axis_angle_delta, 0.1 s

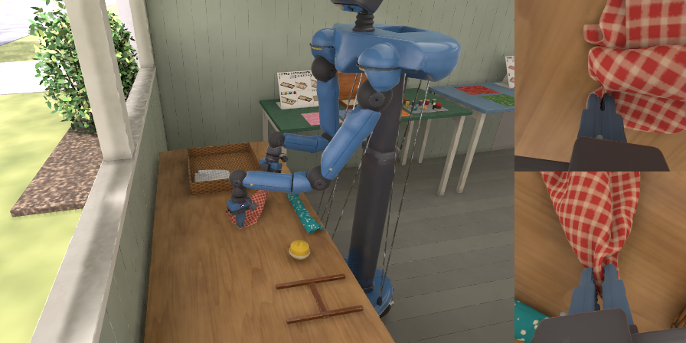R 370 -113 87, 25 18 -95, 63 -77 3, 10. L 526 46 13, 0 0 -100, -94 -34 0, 2. Base. Camera 714 1256 929, -19 -86 -48, -97 22 -2

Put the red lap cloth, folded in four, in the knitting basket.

right position: 0.0 0.0 0.0; rotation: -0.48 -0.88 -0.07 0.1; gripper: 0.8
left position: 0.0 0.1 -0.2; gripper: 0.0
base: 0.0 0.0 0.0
